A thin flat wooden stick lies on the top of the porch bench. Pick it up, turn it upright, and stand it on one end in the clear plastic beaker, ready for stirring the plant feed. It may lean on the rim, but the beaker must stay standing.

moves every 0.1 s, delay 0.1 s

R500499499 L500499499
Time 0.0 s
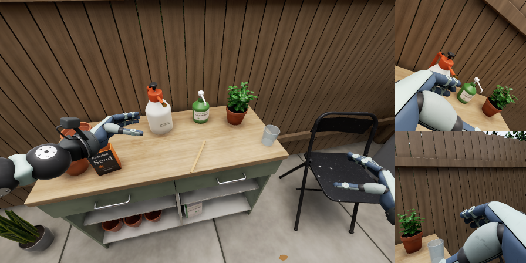C542 R606592312440534573560459569081t513490603i518589604m503590605r489590602e617537225 L463571337592519536538489408081t513510603i518411604m503411605r489410602e388543241

Rm500499500
Ri498500500m500484499r500491501
Ri496500500m500463488r500464495
Ri496500500m501453468r502446473
Ri497500500m502464463r502456456
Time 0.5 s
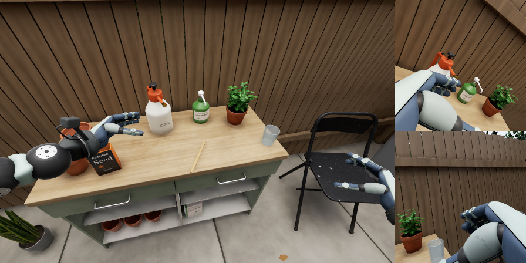C542 R606592312440534573560459569069t513490603i514589604m504553593r489554597e617537225 L463571337591519536538489408081t513510603i518411604m503411605r489410602e388543241

Rm501484473r502480460
Rm501496488r501497478
Rm500498494
Rm500499496r500500497
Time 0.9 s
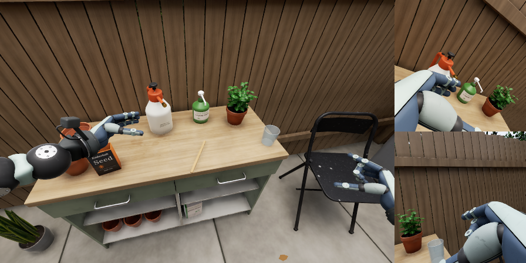C542 R606592312440534573560459569061t513489603i513589604m505537566r492534557e617537225 L463571337591519536538489408081t513510603i518411604m503411605r489410602e388543241

R495501502500498499500t500503501i500497501m500500497r500500499
R488503506499495497500t500507501i500493501
R479506513498491495500t500509499i500490498 L499500499
R471508519498488493500t500511494i500490493
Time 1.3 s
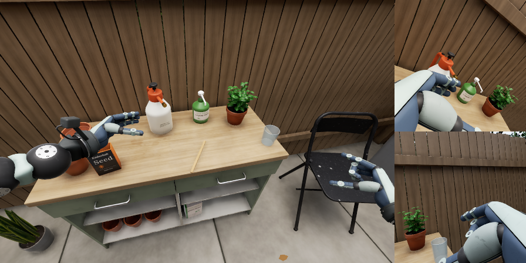C542 R601594316437538568553458573050t513496604i513581605m505537563r492534556e618538227 L463571337592519536538489408081t513510603i518411604m503411605r489410602e388543242

R465510523497486491500t500511489i500491489
R460512526496485491500t500511488i500491489
R457513528496484491500t500510491i500491493e507508529
R456514528497484490500t501510496i501490497e508511531
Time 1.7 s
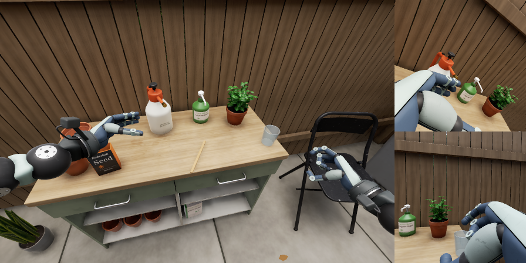C542 R584599326429550550530456585030t513510592i513568592m505537563r492534556e621540238 L462571337591519536538489408081t513510603i518411604m503411605r489410602e388543241

R455515529497484490500t500504500i499501500e508516531
R455515529497484490500t500507499i501492498m500500498r500500499
R455516529496484490500t500500499i500498499m501500500r500500499
R455517529496484490500t501502499i501495500m500500501r500500499
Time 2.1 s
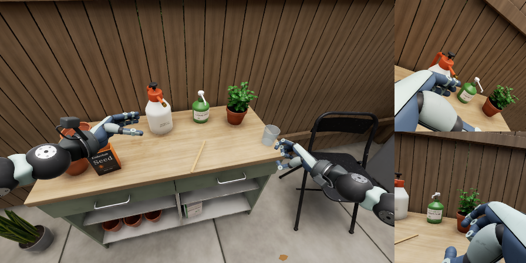C542 R565607338428562530502458591019t513517591i514561591m505537562r492534555e625550251 L463571337591519536538489408081t513510603i518411604m503411605r489410602e388543241

R455517528496485491500m500500501r500500501e510560529
R456517528497485491500t500501500i500497500r500500501e505576535
R456517528497484490500t501510497i502488495m500500498r500500499e490576546
R457520527496484490500t500501500i500501500m500500499r499500500e477561553
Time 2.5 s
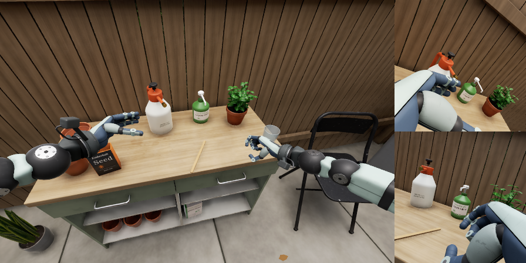C542 R546615350432573510475464590015t514519590i514557591m505537562r492534555e625579266 L463571336591519536538489408081t513510603i518411604m503411605r489410602e388543241

R456520525496483490500m500500501r500500501e467540558
R457520523496483489500m500500501r500500501e461519559
R460519522496483489500e457507555
R463519521497484490500
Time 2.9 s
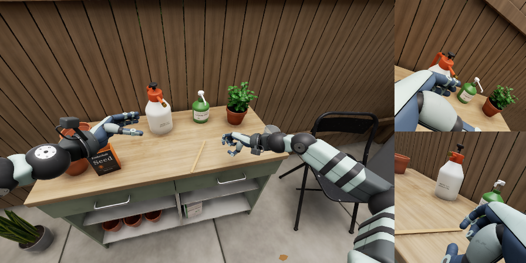C542 R529625361444582490449475582017t514519590i514561592m505537562r491534556e610590289 L463571336591519536538489408081t513510603i518411604m503411605r489410602e388543240

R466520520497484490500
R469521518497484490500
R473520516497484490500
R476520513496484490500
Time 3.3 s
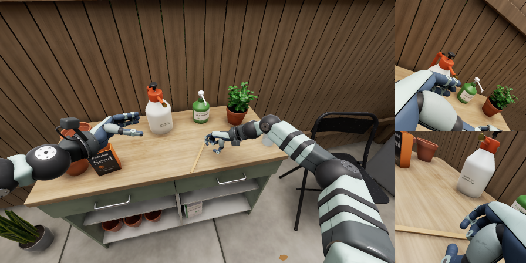C542 R516634368460588474427488568018t514519590i514561592m505537562r491534556e588587307 L463571336591519536538489408081t513510603i518411604m503411605r489410602e388543240

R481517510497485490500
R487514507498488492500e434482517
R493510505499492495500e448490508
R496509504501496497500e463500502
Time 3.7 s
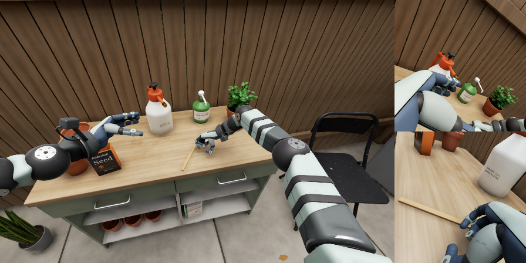C542 R511641372476590464415499553018t514519590i514561592m505537562r491534556e562580315 L463571336592519536538489408081t513510603i518411604m503411605r489410602e389542240

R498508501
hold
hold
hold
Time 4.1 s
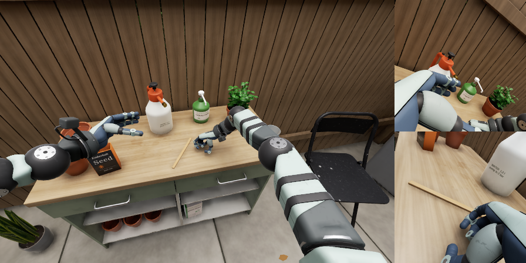C542 R510643373478591464415499552018t514519590i514561592m505537562r491534556e558581315 L463571336592519536538489408081t513510603i518411604m503411605r489410602e388542240

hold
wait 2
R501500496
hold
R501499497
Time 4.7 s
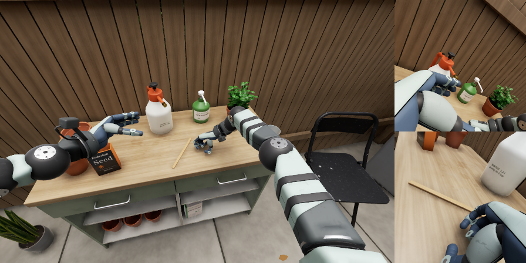C542 R510643372478591464415500552018t514519590i514561592m505537562r491534556e559581315 L463571336592519536538489408081t513510603i518411604m503411605r489410602e388542240

hold
hold
R488499499500502499500
R475500502501504498500
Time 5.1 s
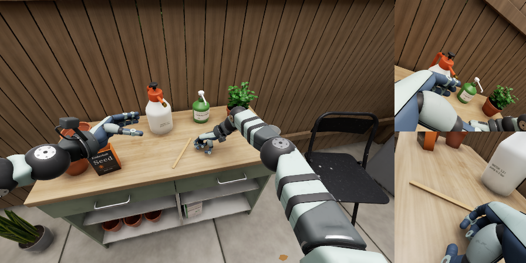C542 R508643372478591465415500553018t514519590i514561592m505537562r491534556e557581315 L463571336592519536538489408081t513510603i518411604m503411605r489410602e388543240

R465500504503506498500
R462500505503507498500
R467499504503506498500
R475499503503504498500
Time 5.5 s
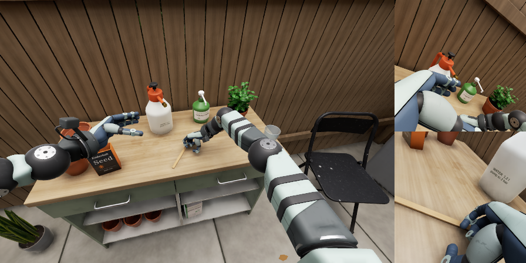C542 R493644375478593470420501560018t514519590i514561592m505537562r491534556e548581315 L463571336592519536538489408081t513510603i518411604m503411605r489410602e389542240

R486498501
hold
R501499498
hold
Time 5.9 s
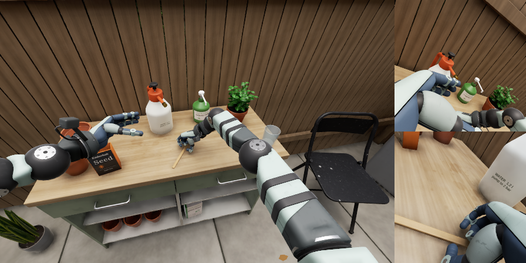C542 R489643376478593471421501562018t514519590i514561592m505537562r491534556e544581314 L463571336592519536538489408081t513510603i518411604m503411605r489410602e389542240

hold
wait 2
R502499497
hold
R502499498
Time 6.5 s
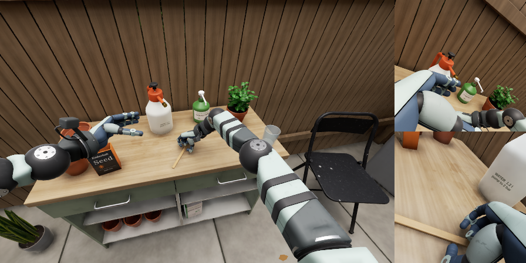C542 R490643376478593471421501562018t514519590i514561592m505537562r491534556e545581315 L463571336592519536538489408081t513510603i518411604m503411605r489410602e388542240

hold
hold
R501500498
R501502499
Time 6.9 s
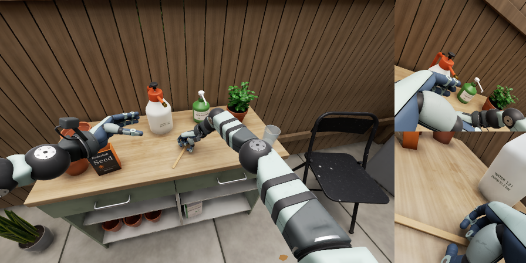C542 R490644376478593471421501562018t514519590i514561592m505537562r491534556e544581314 L463571336592519536538489408081t513510603i518411604m503411605r489410602e388542240

R500504499500501500500
R500504500e490505497
R500504500501500501500e489506497
R500504499
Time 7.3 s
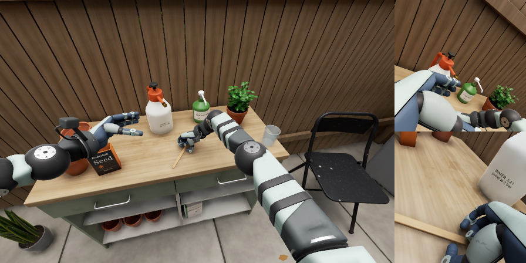C542 R489646378478593472422500562018t514519590i514561592m505537562r491534556e541583314 L463571336592519536538489408081t513510603i518411604m503411605r489410602e389543240

R499504498
R500504499
R500504499
R500504499
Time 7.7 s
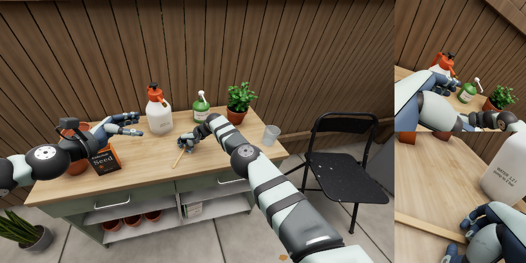C542 R489648378477593472422500562018t514518590i514560591m505537562r491534556e539585313 L463571336592519536538489408081t513510603i518411604m503411605r489410602e388543240

R502499497
Ri499500500
hold
R501499497
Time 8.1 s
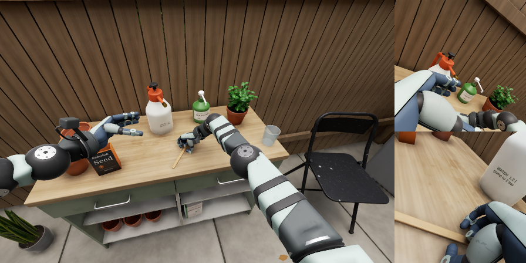C542 R489648378477593472422500562017t514518590i514560591m505537562r491534556e539585313 L463571336592519536538489408081t513510603i518411604m503411605r489410602e388543240

hold
hold
Rt500502500i500498500
Rt500505500i500495500
hold
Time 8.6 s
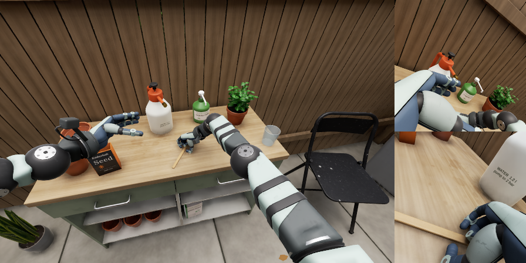C542 R489648378478593472422500562015t514520590i514558591m505537562r491534556e539584313 L463571336592519536538489408081t513510603i518411604m503411605r489410602e388543240

R501500497i500495500
Rt500502500i500495500
Ri500495500
Rt500502500i500495500
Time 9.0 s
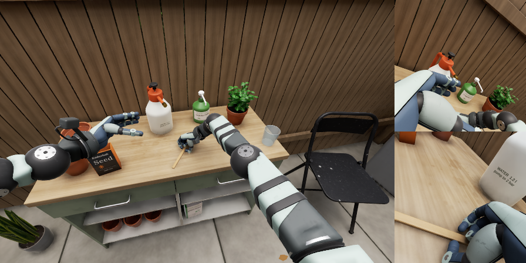C542 R489648378477593472422500562008t514524590i515552592m505537562r491534556e539585313 L463571336592519536538489408081t513510603i518411604m503411605r489410602e388543240

Rt500503500i500495500
Rt500504500i501495500
Ri501495500
Rt500499500i500499499
